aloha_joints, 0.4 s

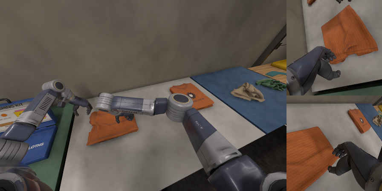R joints -17 81 -86 65 58 -102 126, 465 131 933, -10 19 -98, 70 -68 -20, 45, tips 15 16 125, 21 77 125, 4 77 125, -12 78 122, -28 80 109. L joints 58 71 -68 61 79 -90 -62, 520 415 919, -15 26 -95, -47 83 31, 45, tips 15 -16 124, 21 -77 126, 4 -77 125, -12 -78 121, -27 -79 109. Torso joints 583. Base. Head 0 42. Camera 118 3 1451, 74 0 -67, 0 -100 0
[1.018, 1.240, -1.185, 1.060, 1.387, -1.568, -1.087, 0.47, 0.015, -0.016, 0.124, 0.021, -0.077, 0.126, 0.004, -0.077, 0.125, -0.012, -0.078, 0.121, -0.027, -0.079, 0.109, -0.295, 1.419, -1.502, 1.138, 1.008, -1.777, 2.191, 0.47, 0.015, 0.016, 0.125, 0.021, 0.077, 0.125, 0.004, 0.077, 0.125, -0.012, 0.078, 0.122, -0.028, 0.080, 0.109, 0.583, 0.000, 0.000, 0.000, -0.001, 0.734]

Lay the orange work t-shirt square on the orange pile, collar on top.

[0.819, 1.309, -1.182, 0.914, 1.408, -1.526, -1.023, 0.47, 0.015, -0.016, 0.124, 0.021, -0.077, 0.125, 0.004, -0.078, 0.125, -0.012, -0.078, 0.121, -0.027, -0.080, 0.109, -0.296, 1.419, -1.502, 1.138, 1.009, -1.777, 2.191, 0.47, 0.015, 0.016, 0.124, 0.021, 0.077, 0.125, 0.004, 0.077, 0.125, -0.012, 0.078, 0.122, -0.028, 0.080, 0.109, 0.583, 0.000, 0.000, 0.000, -0.001, 0.733]
